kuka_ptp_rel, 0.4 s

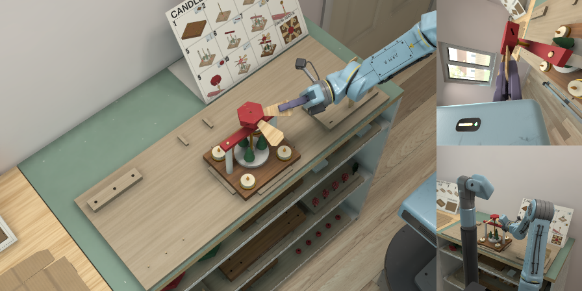R joints -9 23 27 121 120 57 63, 487 387 223, 38 92 -8, 44 -25 -86, 2. Torso joints 451. Base. Camera -96 1037 1400, 43 -33 -84, -66 -75 -5

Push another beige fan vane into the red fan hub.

PTP_REL {A1 -0.04, A2 -0.05, A3 -0.03, A4 0.02, A5 0.09, A6 -0.15, A7 0.05}
GRIP(25.0)
